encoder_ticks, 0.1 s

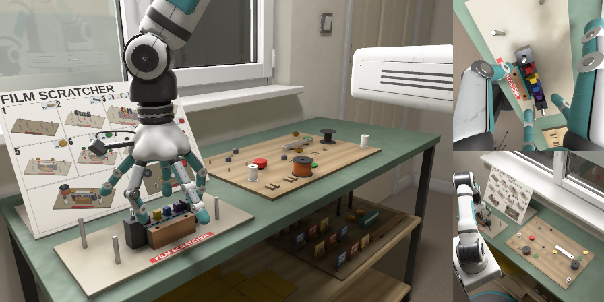R joints -67 50 95 -1 36 122, 278 515 838, 0 -1 -100, 59 -81 1, 93, tips 0 -54 147, 112 -36 129, 31 43 147, -34 46 147, -111 -36 131. Torso joints 734. Base. Camera -280 626 1103, 88 -37 -29, -39 -92 -2
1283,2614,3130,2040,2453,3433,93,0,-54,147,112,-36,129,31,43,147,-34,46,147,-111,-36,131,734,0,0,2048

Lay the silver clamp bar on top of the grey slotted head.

1289,2562,3151,2041,2485,3439,73,0,-43,147,113,-37,129,24,34,147,-27,37,147,-112,-37,129,734,0,0,2048
